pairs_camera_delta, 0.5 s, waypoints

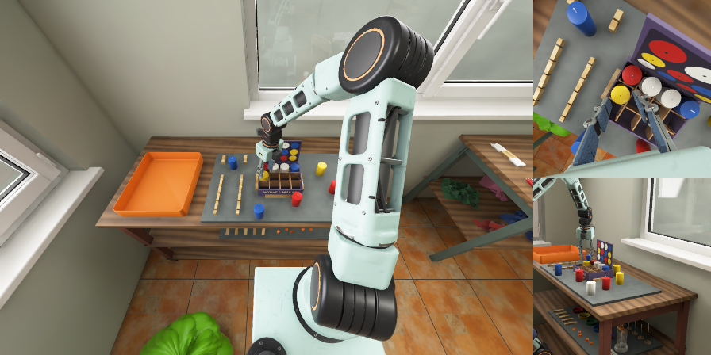R -4 -34 816, -10 54 84, 70 -56 44, 50. Base. Head 0 52. Camera 736, 0 -62 -78

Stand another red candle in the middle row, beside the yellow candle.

position x=+191 y=+12 z=-28 rotation rx=-0.3 ry=+0.2 rz=-0.1 grip=+5
